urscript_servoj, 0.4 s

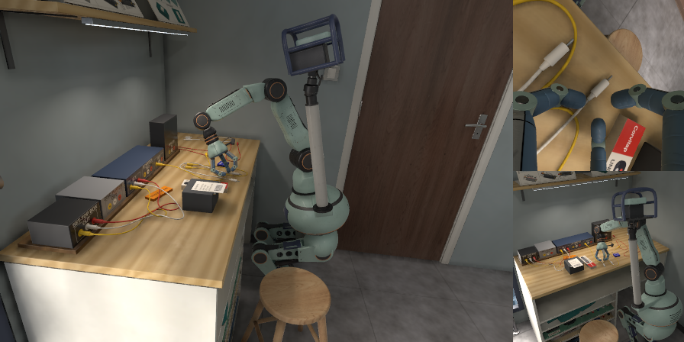R joints -23 11 96 17 86 -83, 329 219 36, -53 18 -83, -11 95 28, 32, tips 0 -24 132, 21 12 132, -21 12 133. Torso joints 18. Base. Camera 155 1435 569, 4 -92 -39, -99 -7 7
servoj([-0.3950, 0.1931, 1.6761, 0.2931, 1.5037, -1.4409])
rq_move(197)
set_thumb([0.000, -0.024, 0.132])
set_index([0.021, 0.012, 0.132])
set_middle([-0.021, 0.012, 0.133])
set_torso([0.018])
set_base([0.000, 0.000, 0.0000])

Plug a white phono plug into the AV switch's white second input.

servoj([-0.4065, 0.1893, 1.7426, 0.3045, 1.4373, -1.4374])
rq_move(216)
set_thumb([0.000, -0.020, 0.132])
set_index([0.017, 0.010, 0.133])
set_middle([-0.015, 0.009, 0.133])
set_base([0.000, 0.000, 0.0002])
